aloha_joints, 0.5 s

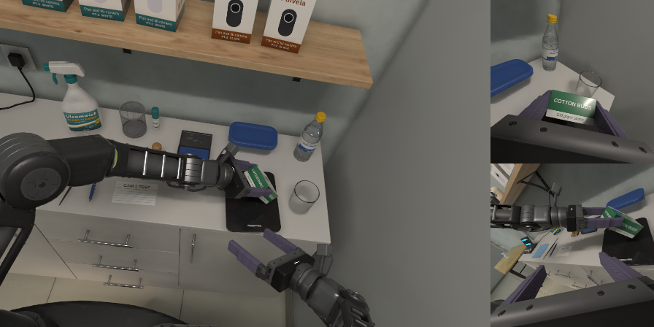R joints -6 -21 -68 139 38 62 70, 326 -307 995, 64 65 -40, 52 -75 -40, 110. L joints -38 56 2 90 114 10 41, 538 -332 941, 36 -75 -55, -89 -45 3, 79. Torso joints 536. Camera -1 -181 1750, 59 -11 -80, 5 -99 16
[-0.660, 0.970, 0.035, 1.574, 1.990, 0.169, 0.710, 0.72, -0.110, -0.371, -1.191, 2.424, 0.663, 1.083, 1.230, 1.00, 0.536]

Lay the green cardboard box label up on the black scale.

[-0.675, 1.095, -0.022, 1.530, 2.101, 0.339, 0.523, 0.71, -0.115, -0.368, -1.197, 2.424, 0.666, 1.084, 1.225, 1.00, 0.537]
